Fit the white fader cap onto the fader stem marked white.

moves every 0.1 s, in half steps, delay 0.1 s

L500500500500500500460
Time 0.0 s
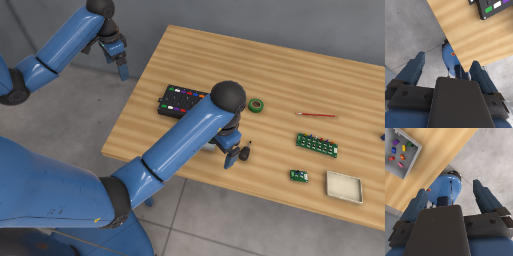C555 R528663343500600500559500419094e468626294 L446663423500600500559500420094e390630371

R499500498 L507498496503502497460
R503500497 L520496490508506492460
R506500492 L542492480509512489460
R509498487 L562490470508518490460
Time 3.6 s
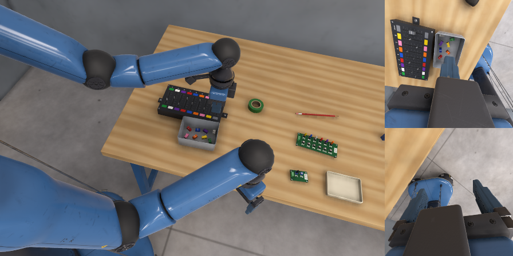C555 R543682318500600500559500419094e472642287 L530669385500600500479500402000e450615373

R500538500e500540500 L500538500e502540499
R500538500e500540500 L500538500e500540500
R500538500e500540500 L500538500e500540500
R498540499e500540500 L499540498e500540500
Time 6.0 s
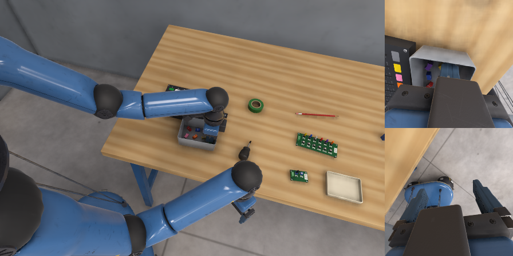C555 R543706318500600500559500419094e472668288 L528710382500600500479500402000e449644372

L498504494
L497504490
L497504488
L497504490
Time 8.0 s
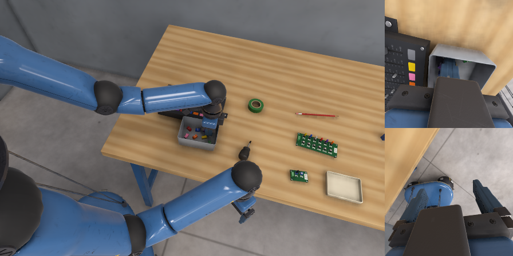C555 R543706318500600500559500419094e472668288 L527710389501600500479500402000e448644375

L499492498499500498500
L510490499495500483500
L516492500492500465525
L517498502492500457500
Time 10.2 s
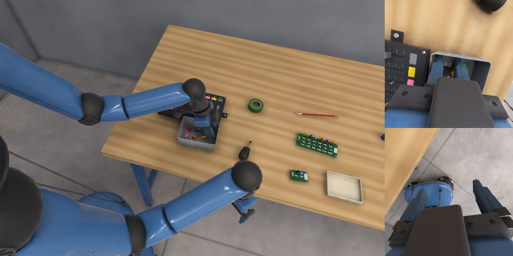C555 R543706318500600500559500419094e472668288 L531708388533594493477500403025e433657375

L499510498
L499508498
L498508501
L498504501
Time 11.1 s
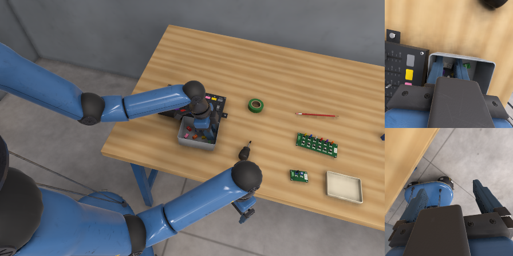C555 R543706318500600500559500419094e472668288 L531711388533594492477500403023e433657375

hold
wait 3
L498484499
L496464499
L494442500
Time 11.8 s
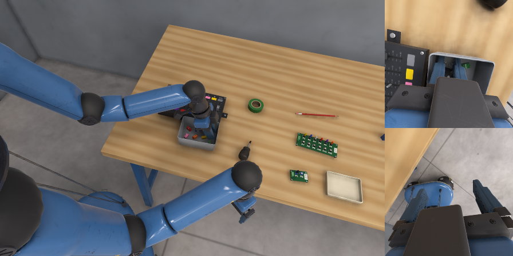C555 R543706318500600500559500419094e472668288 L531710388533594492477500403019e433657375

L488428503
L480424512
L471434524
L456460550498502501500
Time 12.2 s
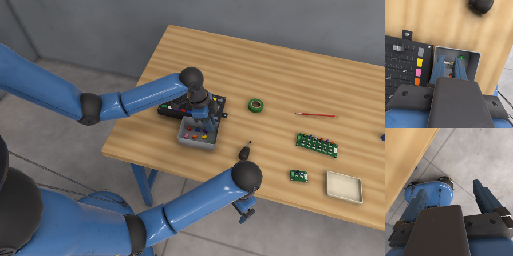C555 R543706318500600500559500419094e472668288 L528695389534594493477501403017e432657375

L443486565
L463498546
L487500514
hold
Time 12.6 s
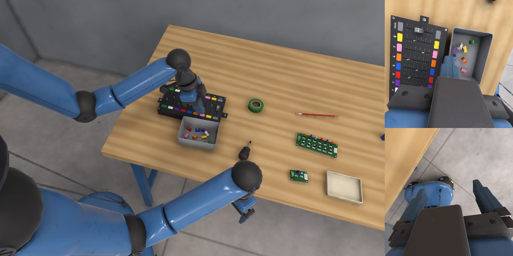C555 R543706318500600500559500419094e472669288 L519690400534594491476500403000e427660379

L501500498
L501500498500502500517
L501500496502510501500
L504502493505520503500
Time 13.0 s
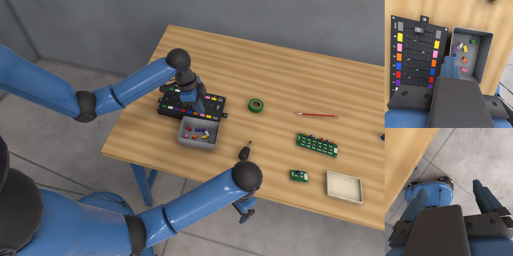C555 R543706318500600500559500419094e472668288 L519690399533594491475500403000e427659379

L508506485507534504500
L511508478509544504500
L510508476512550505500
L510508476512552505500
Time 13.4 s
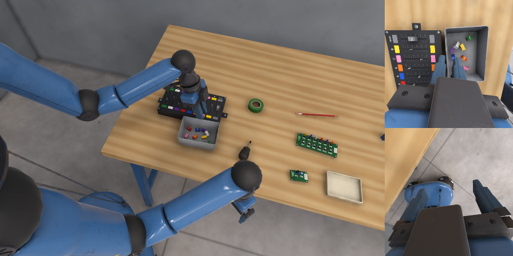C555 R543706318500600500559500419094e472668288 L520691397529595489453504412017e430658379

L511510478512552505500
L509512481512550505500
L510514483510542506500
L510522483507530504500
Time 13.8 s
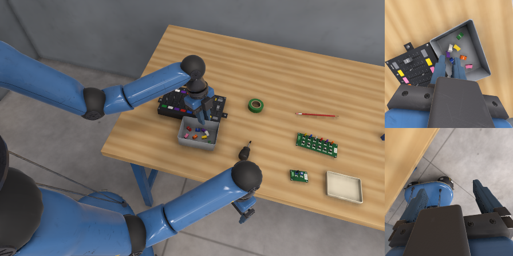C555 R543706318500600500559500419094e472668288 L523694392520597488423508437017e436654378

L512538484504516501500
L511548489
L508542492
L505530495
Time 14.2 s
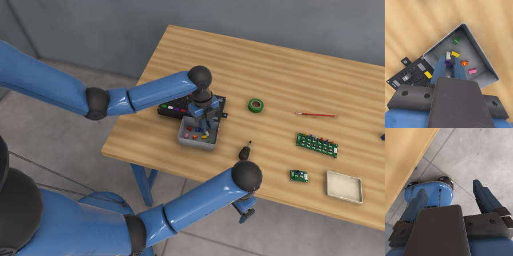C555 R543706318500600500559500419094e472669288 L525702389516598489414509450017e438653377

L502514499
hold
hold
hold
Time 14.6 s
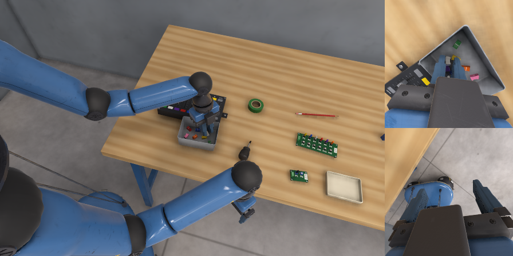C555 R543706318500600500559500419094e472668288 L526706388517598489414509449017e438653376

L498504501
L498510501
L500512500
L500510500
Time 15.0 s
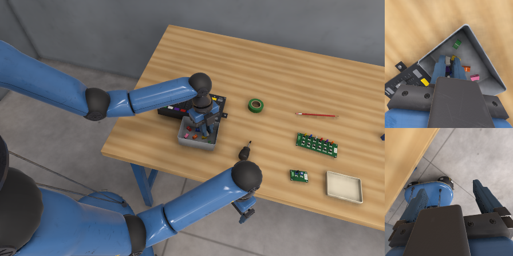C555 R543706318500600500559500419094e472668288 L526707388517598489414509449017e438653376

L500508500
L502506499
hold
L499500498
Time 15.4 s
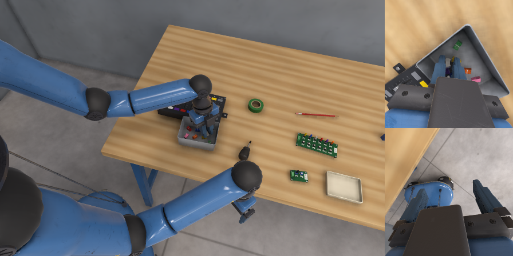C555 R543706318500600500559500419094e472668288 L526709388517598489414509449017e438653376

L498500499500500500483
hold
hold
hold
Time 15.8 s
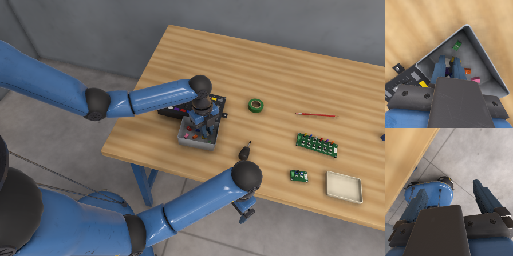C555 R543706318500600500559500419094e472668288 L526709388517598489414509449017e438653376

hold
hold
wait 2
L496484501
L492466502
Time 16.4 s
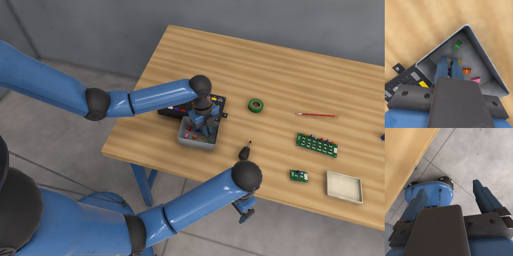C555 R543706318500600500559500419094e472668288 L526709388517598489414509449010e438653376

L488444503
L482430503
L471432500497496503500
L463446494491488507500
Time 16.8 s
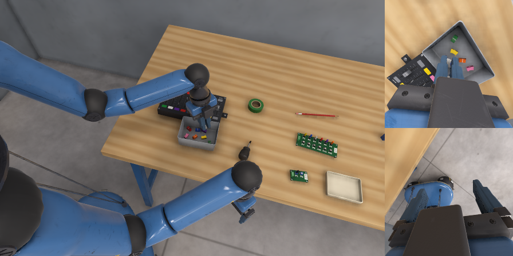C555 R543706318500600500559500419094e472668288 L522696389517598489415509449010e436654376

L462466490484474511500
L464484489477460515500
L461494488473456514500
L458498485472456512500
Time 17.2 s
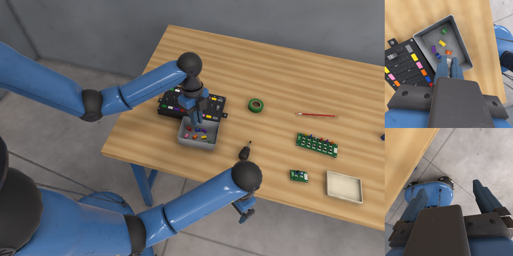C555 R543706318500600500559500419094e472668288 L514689387513597479428495430010e434656377

L454500484471456508500
L453500482470456504500
L452500484469458507500
L454502484468458511500
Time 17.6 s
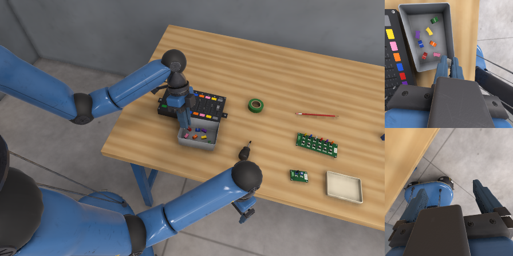C555 R543706318500600500559500419094e472668288 L504689383518591463456474414010e425661378

L456504483465458516500
L458506485464460518500
L461508486465460522500
L463514487466460528500
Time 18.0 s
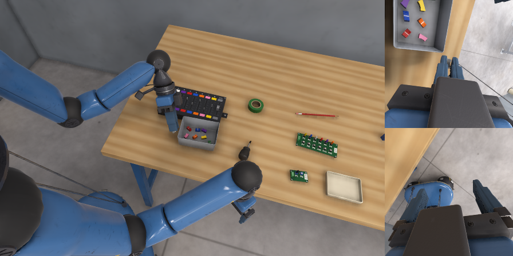C555 R543706318500600500559500419094e472668288 L495690380521582447488448415010e414666378

L465524487472468526500
L468536488481478520500
L475552490489488520500
L479564493495496518500
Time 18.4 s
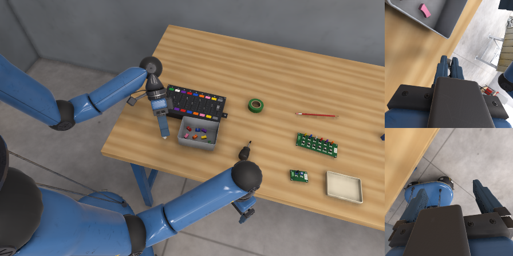C555 R543706318500600500559500419094e472668288 L487697377520575436517434427010e407668377

L487556497498500515500
L494540500501500510500
L498520501501500504500
hold
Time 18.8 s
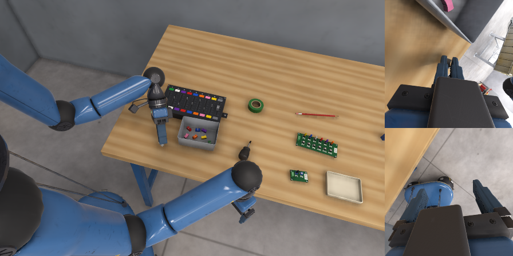C555 R543706318500600500559500419094e472668288 L485708376512575435524434428010e407669376

hold
hold
L500504500
L500510500
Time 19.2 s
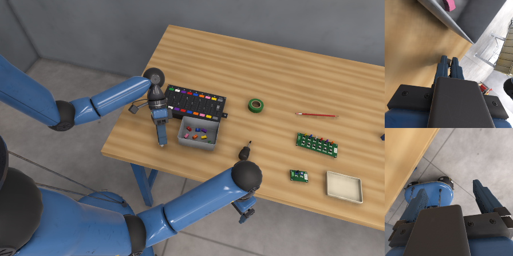C555 R543706318500600500559500419094e472668288 L485708376513575435524434428010e407669376

L500510500
L500506500500500500510
L500502500500500500505
hold
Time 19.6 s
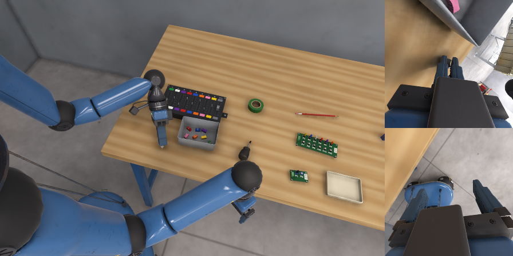C555 R543706318500600500559500419094e472668288 L485710376512575435524434428010e407669376

hold
hold
hold
hold
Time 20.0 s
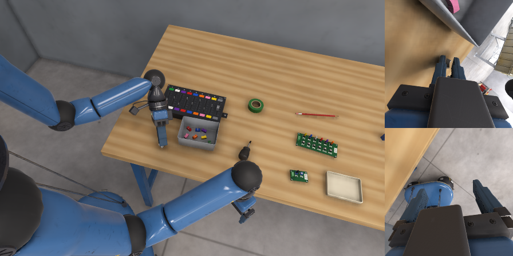C555 R543706318500600500559500419094e472668288 L485710376512575435524434428015e407669376

L497498505
L495498512
L493496519
L493494521502498499511
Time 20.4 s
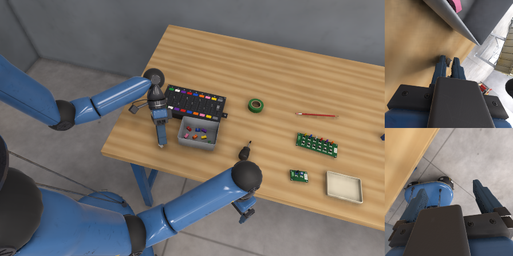C555 R543706318500600500559500419094e472668288 L484710378512575435524434428015e407668377

L495492514507494502500
L498492507514488505500
L499490502524480506500
L499488502535472507500
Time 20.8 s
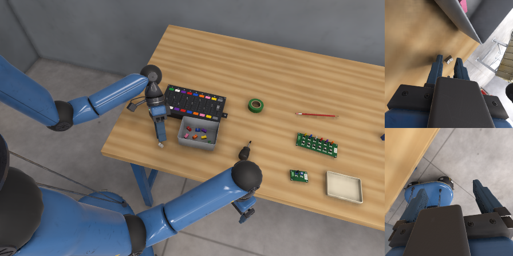C555 R543706318500600500559500419094e472668288 L483708381515580442530441425026e406669376

L498490501542468509500
L499494498544466509500
L501498496544464509500
L501502496544464509500
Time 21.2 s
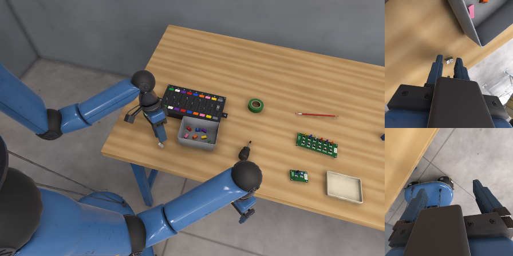C555 R543706318500600500559500419094e472668288 L483706381520595475552468421026e400671370

L502506493542466509500
L502506493538470508500
L500506494529478507500
L501504496519484503500
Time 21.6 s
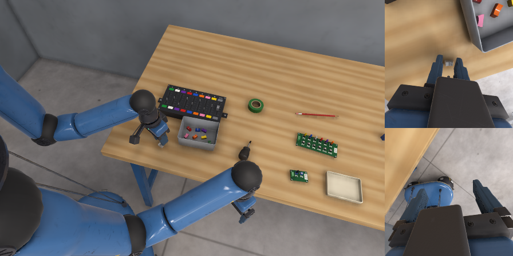C555 R543706318500600500559500419094e472668288 L484708380516598509572495431026e398672365

L501502498509492502500
hold
hold
hold
hold
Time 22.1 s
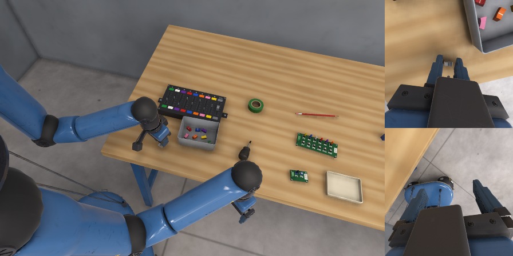C555 R543706318500600500559500419094e472668288 L484708379514598516576500434026e399672364

hold
L498502499
hold
L500500500
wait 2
L499508496500490500500
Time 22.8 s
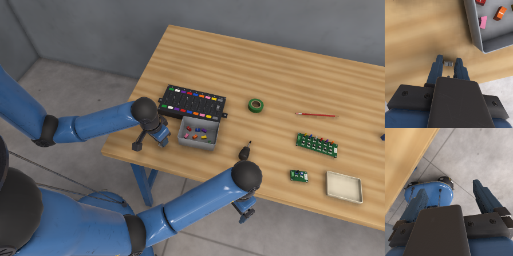C555 R543706318500600500559500419094e472668288 L484708379514598515575500434026e398672364

L498518492500482500500
L498518494500488500500
L499514498
L500510500
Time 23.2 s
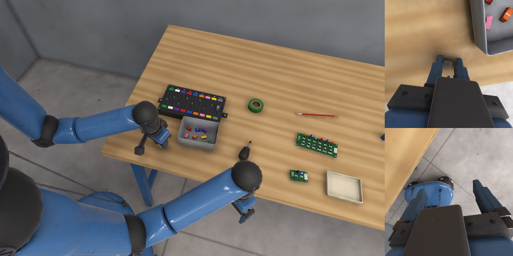C555 R543706318500600500559500419094e472668288 L483711378512598517581500441026e398672364

L500506500
hold
hold
L500500500500500500474
hold
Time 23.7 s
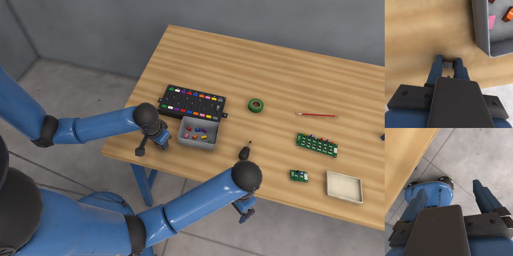C555 R543706318500600500559500419094e472668288 L483713378512598516581500441026e398672364

hold
L500500500
hold
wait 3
L502486506
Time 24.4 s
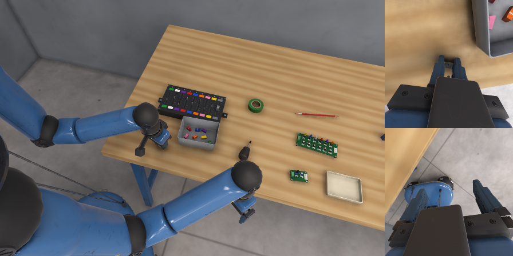C555 R543706318500600500559500419094e472668288 L483713378512598516581500441019e398672364

L502470514
L506452528
L509440541502502499500
L512446553502520499500
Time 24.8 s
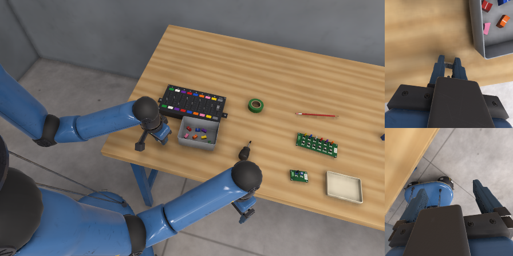C555 R543706318500600500559500419094e472669288 L484707381513598516581500441019e400671365

L514460558501540502500
L514476565501552502500
L515486569500560500500
L516492572500562500500
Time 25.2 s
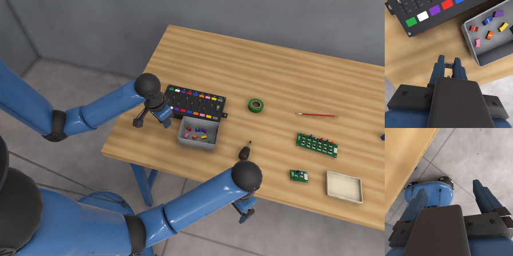C555 R543706318500600500559500419094e472668288 L487698394516598513563500422019e406670369

L516494574502562499500
L516496574502564499500
L516496574500564500500
L515498569500560500500
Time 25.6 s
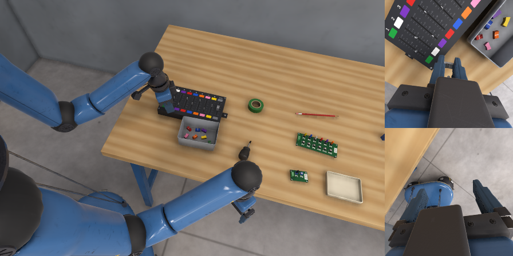C555 R543706318500600500559500419094e472669288 L491696410520598504519500402019e411667376

L512500559502556499500
L511502547502542499500
L508504535502526499500
L506510528502514499500
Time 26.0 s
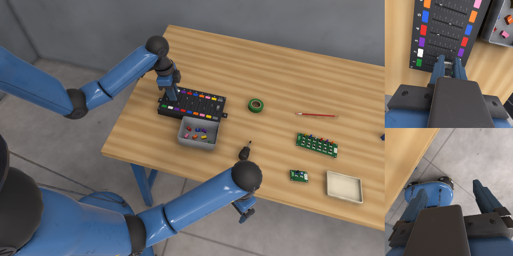C555 R543706318500600500559500419094e472668288 L494697423520598495479500402019e417663385

L504512524500504500500
L504506513
L501502504
hold
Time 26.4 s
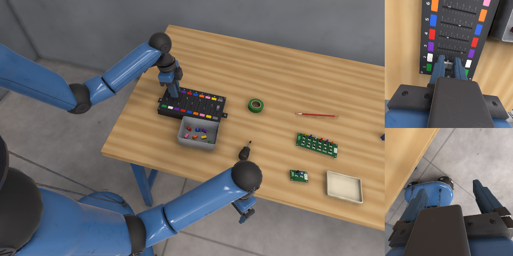C555 R543706318500600500559500419094e472668288 L495698428520598494473500404019e419661388

hold
L498504499
L498510499498500501500
L498514501
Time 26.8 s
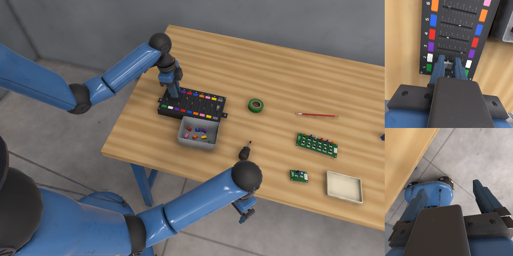C555 R543706318500600500559500419094e472668288 L495699428520598495474500404019e419662388

L500512500
L500508500
L500504500
L498502501
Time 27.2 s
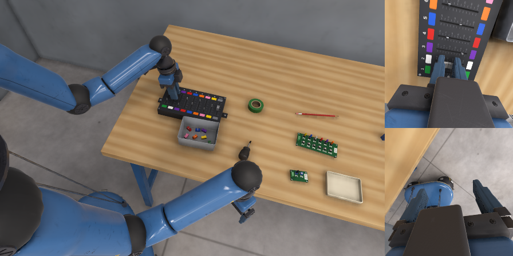C555 R543706318500600500559500419094e472668288 L495702428520598494474499404019e419662388

hold
hold
hold
L499502498
L499504498
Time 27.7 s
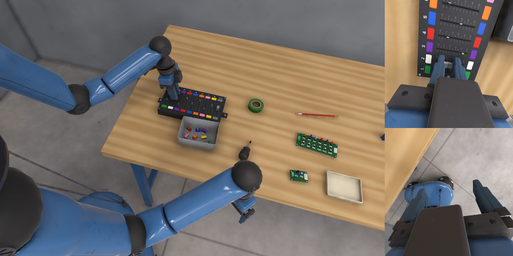C555 R543706318500600500559500419094e472668288 L494702428520598494474499404019e418662388

L499506498
L498510501
L498512499
L498516499
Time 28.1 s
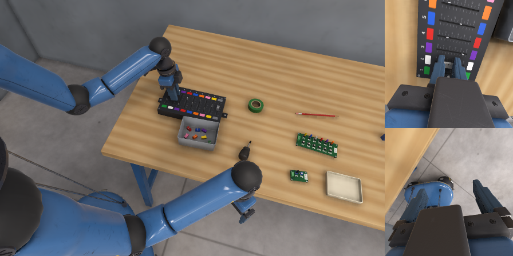C555 R543706318500600500559500419094e472668288 L495703428520598494474499404019e418662388

L498520499
L498522499
L498520499
L496518501
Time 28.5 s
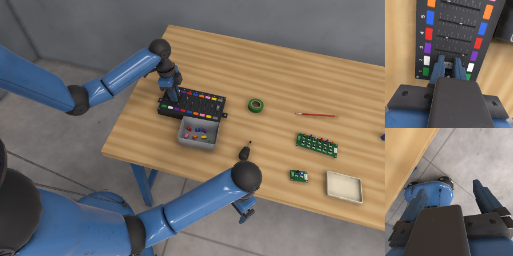C555 R543706318500600500559500419094e472668288 L495704428520598494474500404019e418662387

hold
hold
hold
L498512501
L500504500
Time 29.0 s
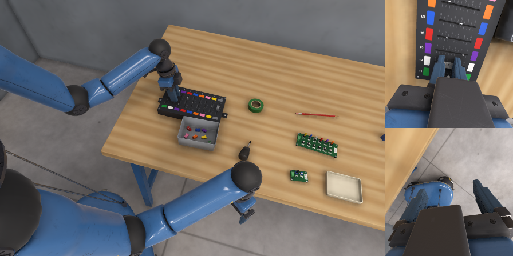C555 R543706318500600500559500419094e472668288 L495704428521598494473500404019e418662387

L501502502
L501498502
hold
hold
L499500498500500500510
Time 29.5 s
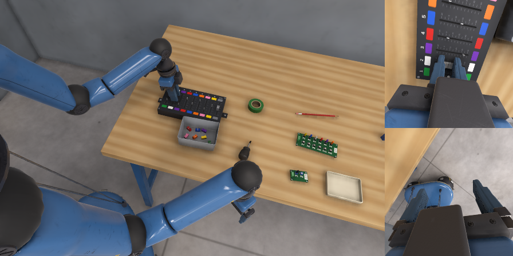C555 R543706318500600500559500419094e472669288 L495704428520598494474499404019e418662388

hold
hold
L500498500
L496484501
L493466504500500500521
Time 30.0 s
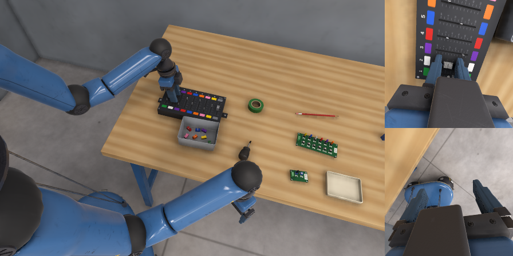C555 R543706318500600500559500419094e472668288 L494704428520598494474499404029e418662388

L486450508503500497500
L479436514505500495500
L472426520508500490500
L470424525509500487500
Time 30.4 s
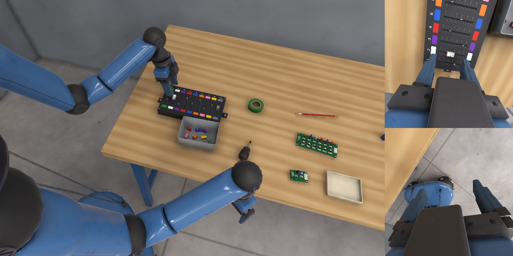C555 R543706318500600500559500419094e472668288 L491692431523597496474503404050e417662388

L473440522508500490500
L483460515504500493500
L493482506
L499496502502500499500
